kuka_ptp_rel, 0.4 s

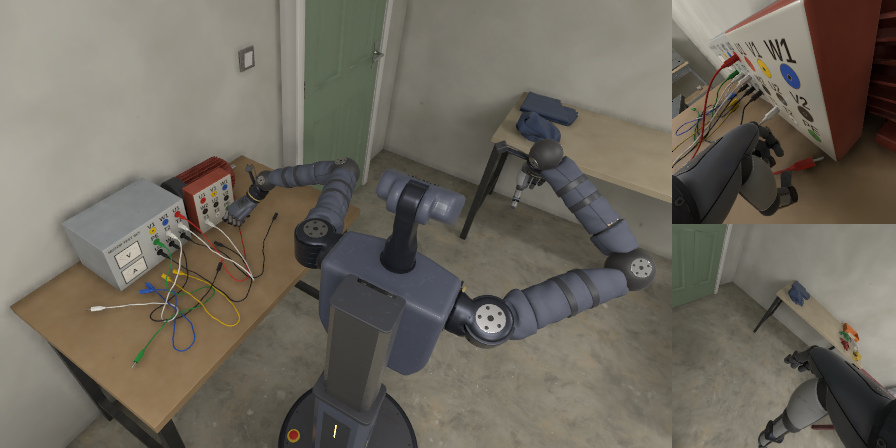R joints 118 47 -78 106 -94 97 -122, 506 -186 397, 0 0 -100, 100 0 0, 96, tips 15 -12 123, 21 106 124, 4 106 125, -13 107 122, -28 104 102. L joints 91 12 114 91 -127 -39 79, 276 685 21, 9 19 -98, 90 -43 0, 12, tips 17 -28 106, 17 -66 108, 6 -43 74, -10 -40 66, -22 -39 59. Torso joints 657. Base. Camera -583 -149 1107, 66 32 -68, 49 -87 7

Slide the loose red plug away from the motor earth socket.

R: PTP_REL {A1 -0.02, A2 0.09, A3 0.01, A4 0.03, A5 0.01, A6 -0.02, A7 -0.04}
L: PTP_REL {A1 -2.09, A2 1.93, A3 1.49, A4 -3.51, A5 1.34, A6 2.38, A7 -2.32}
L: GRIP(13.6)
